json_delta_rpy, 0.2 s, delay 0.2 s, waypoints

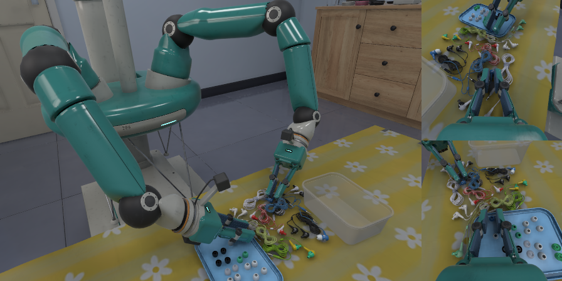R 623 65 22, 14 81 -57, 99 -17 0, 17. L 561 205 20, 33 -75 -57, -91 -40 -1, 10. Camera 955 -176 453, -78 41 -46, 49 87 -5

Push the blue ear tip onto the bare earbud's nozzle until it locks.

{"right": {"position": {"x": 0.3, "y": 0.1, "z": 0.1}, "rotation": {"roll": 0.0, "pitch": -0.1, "yaw": 0.0}, "grip": 0.08}, "left": {"position": {"x": -0.3, "y": -0.2, "z": -1.0}, "rotation": {"roll": 0.2, "pitch": -0.1, "yaw": 0.7}, "grip": 0.00}}
